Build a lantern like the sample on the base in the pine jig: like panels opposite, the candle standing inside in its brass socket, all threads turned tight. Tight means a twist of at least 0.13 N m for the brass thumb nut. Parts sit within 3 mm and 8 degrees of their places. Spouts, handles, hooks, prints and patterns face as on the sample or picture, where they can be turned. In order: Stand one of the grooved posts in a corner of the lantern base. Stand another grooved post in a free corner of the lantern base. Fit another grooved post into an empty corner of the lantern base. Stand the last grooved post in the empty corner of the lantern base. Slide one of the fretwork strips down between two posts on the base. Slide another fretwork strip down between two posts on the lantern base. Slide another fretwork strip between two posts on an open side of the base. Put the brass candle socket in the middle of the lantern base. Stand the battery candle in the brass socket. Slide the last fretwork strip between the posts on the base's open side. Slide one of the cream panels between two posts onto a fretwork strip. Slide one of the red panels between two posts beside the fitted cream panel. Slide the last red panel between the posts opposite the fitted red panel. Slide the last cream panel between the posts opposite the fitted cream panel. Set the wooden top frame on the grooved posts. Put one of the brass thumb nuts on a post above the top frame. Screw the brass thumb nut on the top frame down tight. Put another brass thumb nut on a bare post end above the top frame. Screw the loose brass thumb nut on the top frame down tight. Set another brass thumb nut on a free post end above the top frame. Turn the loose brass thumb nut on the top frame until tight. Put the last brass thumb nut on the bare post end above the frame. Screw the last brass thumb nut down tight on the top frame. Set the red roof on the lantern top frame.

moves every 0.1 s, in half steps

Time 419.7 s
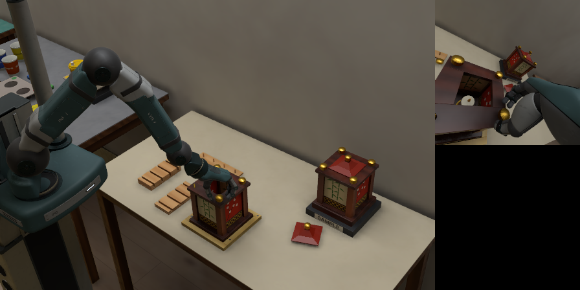C536 R485795585500600500598500521037t515521624i524573626m507573626e416665567

R531494525
R532498513
R532500503t499504500
R530500490500502500500
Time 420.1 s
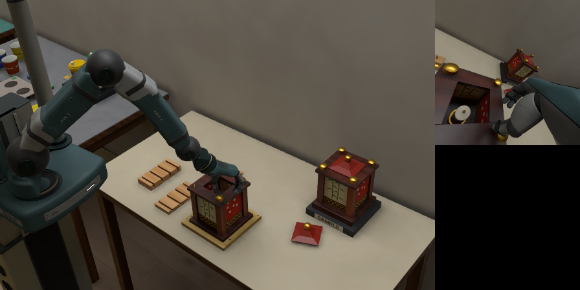C536 R491794589500600500597500522039t518518625i524573626m507573626e418667568

R523500479500504500500t496504500
R514500472500506500500t494502500
R503500468500506500500t495500500
R492500473500506498500
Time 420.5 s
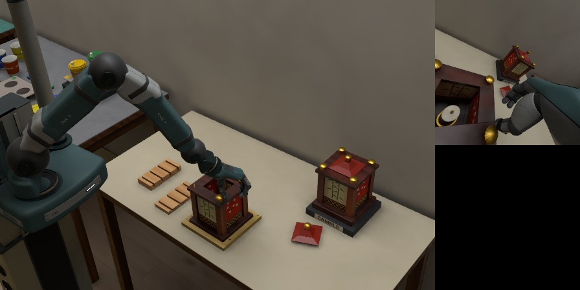C536 R494794584499600500598501518034t514524625i524573626m507573626e419668566

R483500477t499498500
R476500484500502500500t501497500
R471500494
R473500506500498500500t502496500
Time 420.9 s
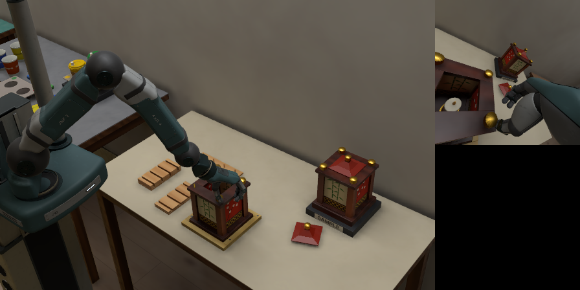C536 R490794580500600500599500516035t513523624i524573626m507573626e418666564

R475500517500494500500
R484500526500494500500t504498500
R496500530500494500500t504500500
R508500529500494500500
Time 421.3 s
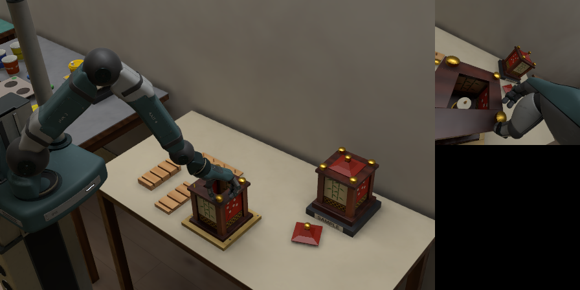C536 R486794585500600500598500521041t514516624i524573626m507573626e417665566

R517500525500496500500t503504500
R524500518
R529500508t500506499
R529500494500502500500t498506499
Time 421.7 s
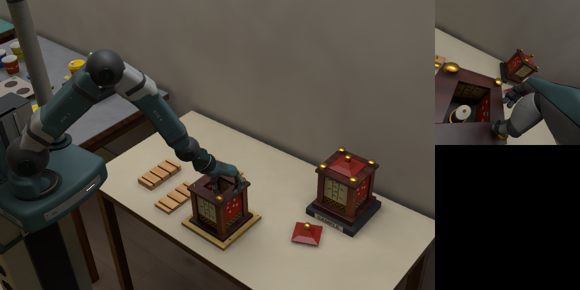C536 R490795589500600500597500522040t518517625i524573626m507573626e418667568

R525500483500504500500t497505499
R516500474500506500500t495503500
R507500469500506500500t495501500
R496500471500506500500t497499501
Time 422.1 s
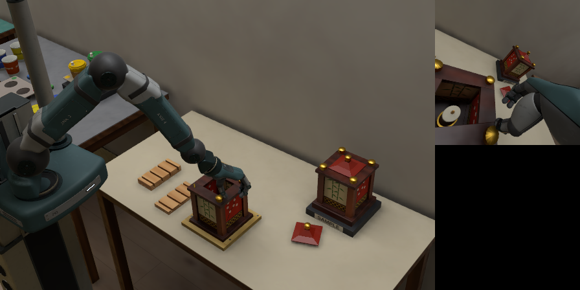C536 R494795585500600500598500519034t516524624i524573626m507573626e420668566

R485500476t498498501
R476498482t500497501
R471500490t501496500
R465500501
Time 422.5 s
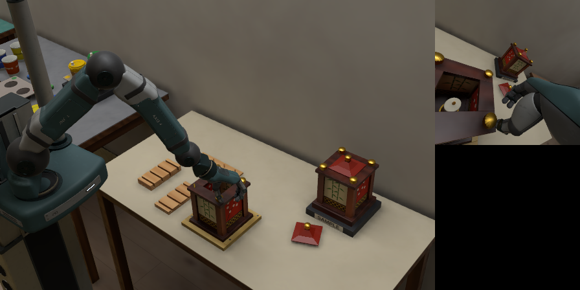C536 R490795580500600500599500517035t513523624i524573626m507573626e418666564

R460500510500496500500t502496500
R466500513t503497500
R482500512500498500500t501500500
R495500509500498500500
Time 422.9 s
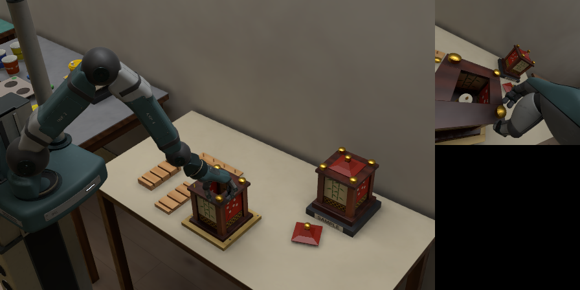C536 R484795583500600500598500519039t515519624i524573626m507573626e416664565

hold
Rt500501500
hold
hold
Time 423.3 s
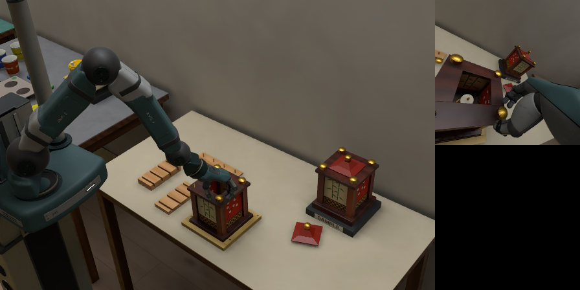C536 R484795583500600500598500520037t515520624i524573626m507573626e416664566

R498502502486480496500t500503500i500498500m500498500
R493506503475462492500t500508499i500495499m500495499
R491504505469454487500t500504499i500497499m500498499
R493502505468452485500t500509498i500495499m500495498
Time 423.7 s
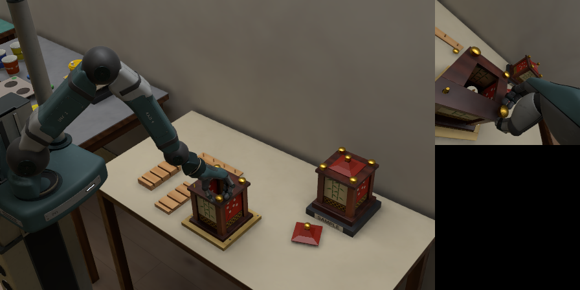C536 R483795583509598483589499545028t516526624i524569625m507569625e416664567

R495500503466452481500t500507501i500491501m500490501
R495500503469456479500t500504500i500499500m500498500
R495500503480472485500t501514496i499494498m499494498
R498502500496494497500t502525490i498489495m499490494
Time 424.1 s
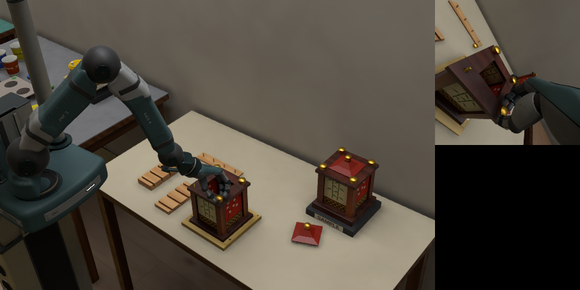C536 R483795583526592471575500566017t516532623i524565625m506565624e416664569

R502500498515520510500t502525490i498488496m499488495
R505498497526538518500t503525490i498486496m500487495
R507498497531546521500
R505500495532548517500
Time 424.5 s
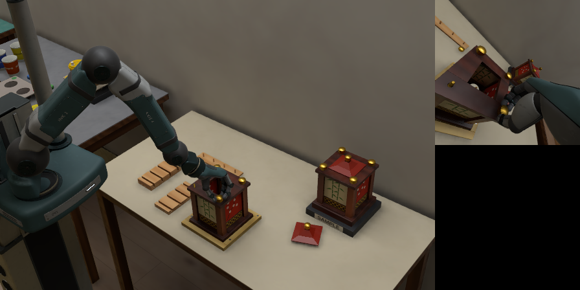C536 R483795583508598484590500544015t515533623i523564625m506563624e416664567

R505500495532548513500
R503500494531548511500
R501500494531546509500
R501502494534546505500
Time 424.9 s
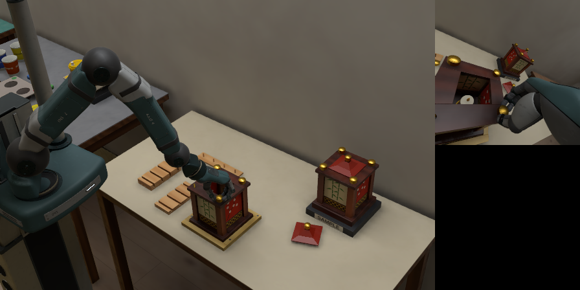C536 R483795583500600503599500515016t515532623i524564625m506563624e416664566

R499502494534548501500
R497500493536548499500t503526489
R497500493539548496500
R497500495537544493500t502520492i498490496m499491497
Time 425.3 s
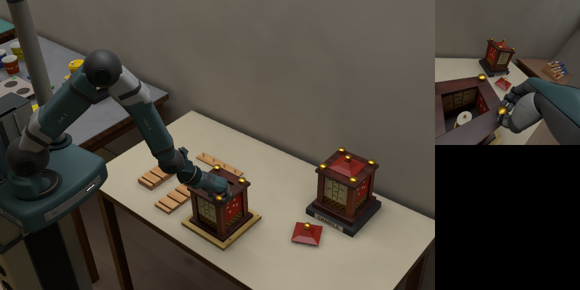C536 R483795582508594532597499476016t516532623i524564625m506563624e417665564

R496500497525528494500t501507498i499497499m500497499
R500500500508508497500t500499500i500501500m500501500
R501500504485484504500t500497500i500503500m501503500
R503500507466462509500t500496500i500505500m500506500
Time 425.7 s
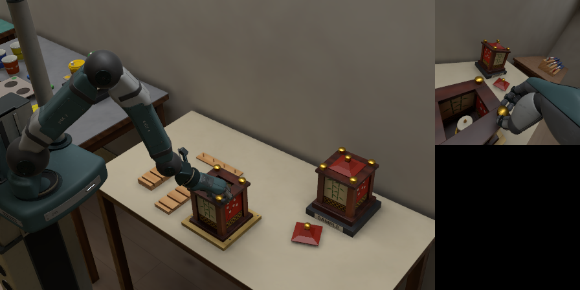C536 R483795583508595532597499476021t516529624i524566625m506565623e417665564

R503498507461452506500t500493500i500507500m500508501
R503498507463452503500i500504500m500505501
R501500508465452501500m500502501
R499500508466452497500
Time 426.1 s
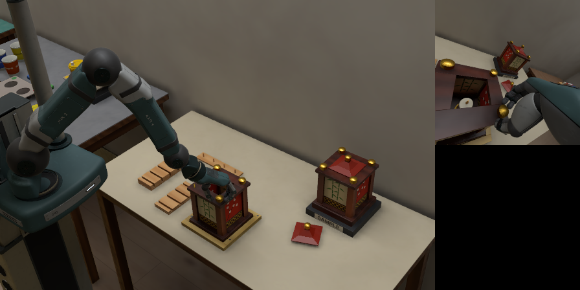C536 R483795583500600506599500512032t515523624i524571625m506571625e416664565

R499500506469454493500t500499501m500500501
R497500506469454491500
R497500506467452489500
R495500505468452485500t500506500i500495500m500494500
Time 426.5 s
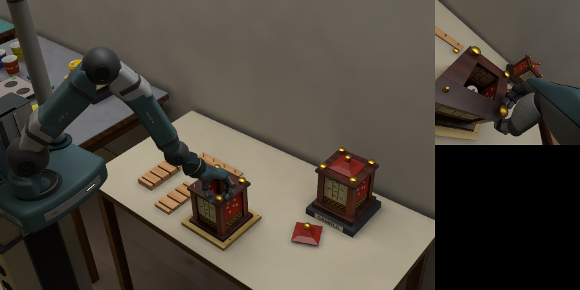C536 R483795583509598483589500545033t515522625i524571625m506571625e416664567

R493500505468452481500t500512500i500489500m500489500
R493500505469456477500t500508500i500492501m500495500
R495500503480472485500t500507498i499498499m500497498
R498500500496494497500t501515494i498494497m500493496
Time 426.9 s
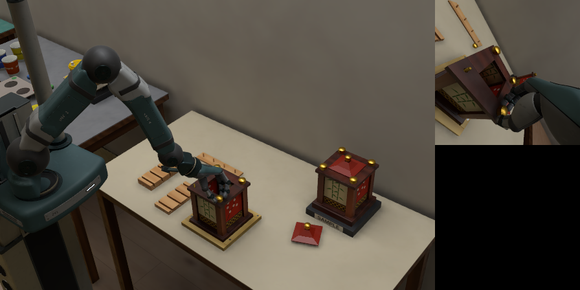C536 R483795583526592471575500566019t515531624i524565625m506564625e416664569

R502500498515520510500t503526489i498489495m499488494
R505498497526538518500t503526489i498487495m499487494
R505498497531546521500t503526489i498486495m499486494
R505498497532548519500i498486496
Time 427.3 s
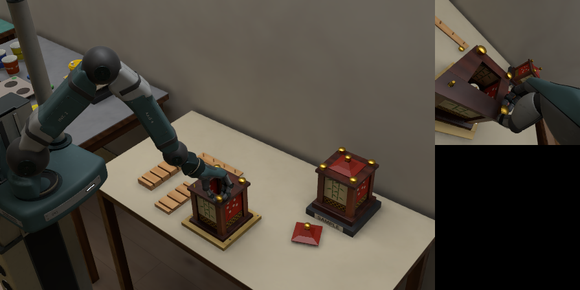C536 R483795583508598484590500544015t515533623i523564625m505563624e416664567

R505498495532548513500m500487495
R503500494533548511500
R501500494531546507500
R501500494532546505500
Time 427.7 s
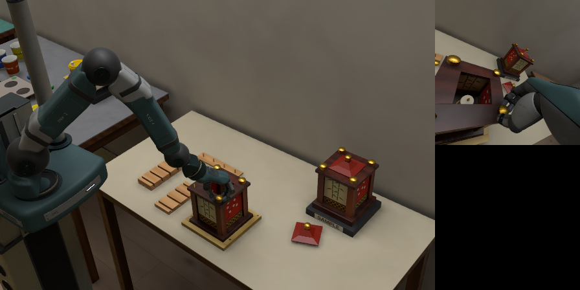C536 R483795583500600503599500515015t516533623i523564625m505562624e416664566

R499500494534548501500
R499500494536548499500
R497500493539548496500
R497500495537544493500t500527489m501489496
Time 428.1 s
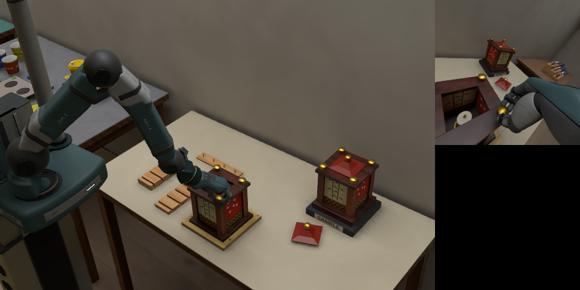C536 R483795582508595532597499476015t517532624i523564625m505562624e417665564

R498500498525528496500
R500498500
R500498502
hold
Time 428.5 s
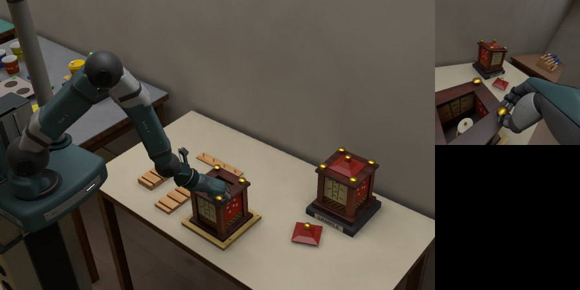C536 R483795582512592538595500468015t513533623i523564625m507563624e418666564

Rt503521492i499490496m499491496
R500498502502500498500t501507498i500497499m500497499
R500498502498498500500t500499500i500501500m500501500
R501498504483480504500t500497500i499503500m500503500
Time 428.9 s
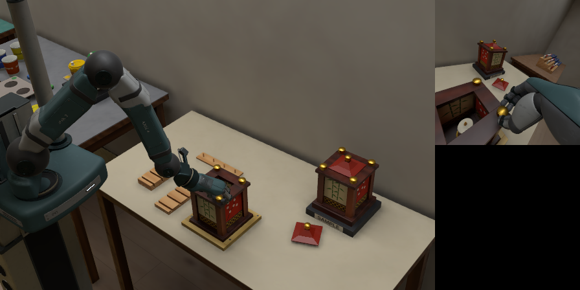C536 R483795582513592538595500468018t513531624i524565625m507563624e418666564

R503500507467462507500t500495500i499505500m500505500
R503500507461454506500t501492500i500508500m500509500
R503500507463452505500i500504500m500506500
R501500508465452501500t502496501m500503501
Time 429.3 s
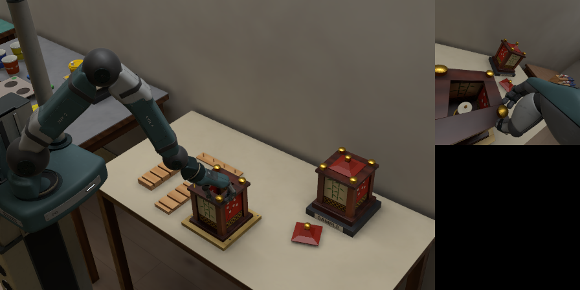C536 R483795583500599512600500503033t514523624i524572625m507571625e416664565

R499500508466452497500i500499500m500500501
R499498506469452493500
R497500506469454491500
R497500506469454487500
